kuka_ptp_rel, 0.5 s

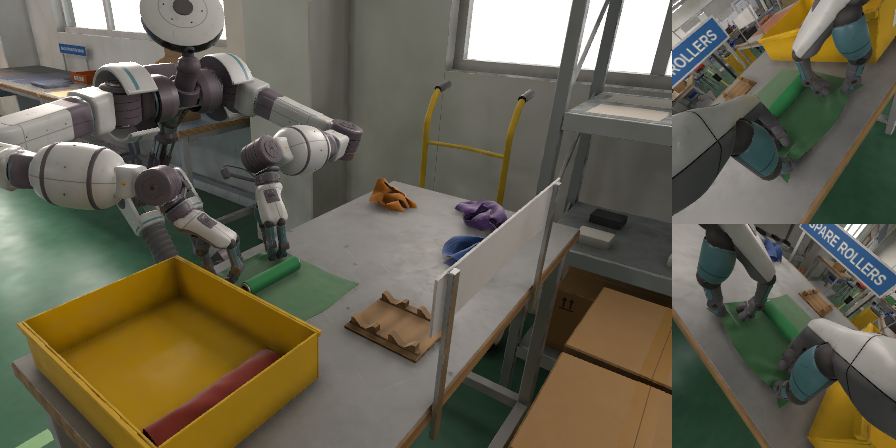R joints 112 77 -89 115 72 -48 20, 688 -355 871, -1 0 -100, 92 40 0, 22, tips 22 37 153, 30 79 155, 6 79 154. L joints 103 16 -80 105 43 -81 60, 690 -191 871, -1 0 -100, -90 43 1, 20, tips 21 -37 153, 30 -78 155, 6 -77 155. Torso joints 371. Base. Camera 1516 -961 1465, -56 71 -42, 78 62 1

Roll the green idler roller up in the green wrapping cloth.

R: PTP_REL {A1 -0.11, A2 -0.65, A3 0.14, A4 -0.65, A5 -0.01, A6 -0.05, A7 -0.01}
R: GRIP(5.5)
R: SET_thumb({thumb_x 0.3, thumb_y 5.8, thumb_z 0.1})
R: SET_index({index_x 0.0, index_y -7.5, index_z 0.4})
R: SET_middle({middle_x 0.0, middle_y -7.5, middle_z 0.1})
L: PTP_REL {A1 0.09, A2 -0.37, A3 0.13, A4 -0.93, A5 0.14, A6 0.31, A7 -0.49}
L: GRIP(0.0)
L: SET_thumb({thumb_x 0.2, thumb_y -7.2, thumb_z 0.1})
L: SET_index({index_x 0.1, index_y 10.2, index_z -0.3})
L: SET_middle({middle_x 0.0, middle_y 7.9, middle_z 0.1})
